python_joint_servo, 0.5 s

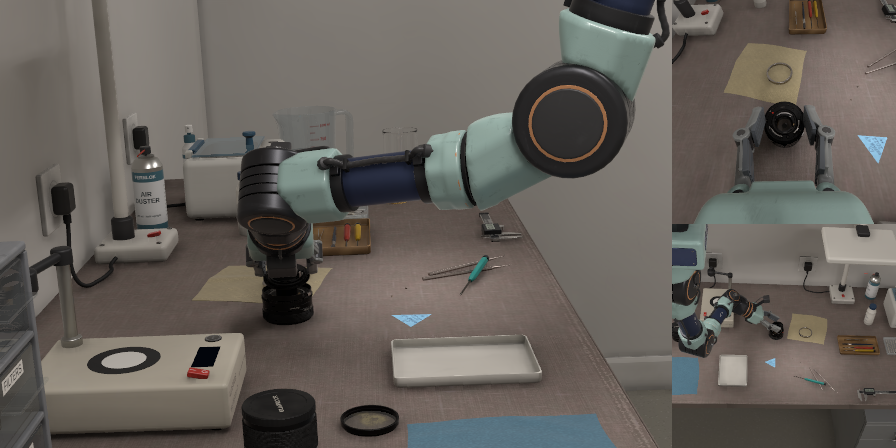R joints 19 11 72 -56 -67 -96, 384 -323 72, 4 -83 -56, -100 -5 -1, 50. Torso joints 461. Base. Camera 280 870 421, 3 -97 -25, -100 -2 -5
arm.servo_j([0.336, 0.184, 1.249, -0.980, -1.176, -1.668])
arm.gripper.move(0.050)
torso.move(0.461)
base.move(0.000, 0.000, 0.000)

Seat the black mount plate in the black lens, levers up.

arm.servo_j([0.345, 0.199, 1.203, -0.975, -1.154, -1.652])
arm.gripper.move(0.044)
